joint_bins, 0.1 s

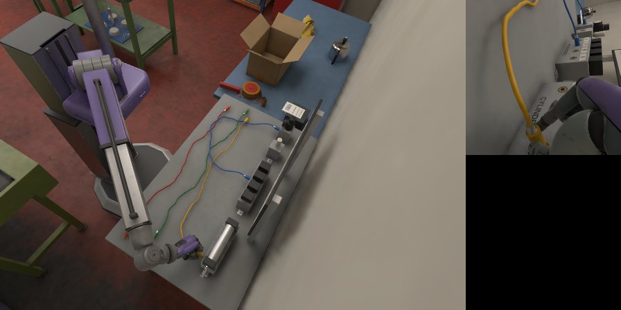R joints 43 81 268 51 -84 -149, 709 -407 57, 61 -6 -79, 9 100 0, 0, tips 15 37 121, 20 62 123, 7 33 70, -8 29 64, -17 31 57. Torso joints 701. Base. Camera 811 -567 1126, -13 50 -86, 91 40 10

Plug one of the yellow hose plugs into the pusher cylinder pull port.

128 128 128 128 128 128 1 129 131 126 129 124 126 128 128 128 128 128 128 128 128 128 128 128 128 128
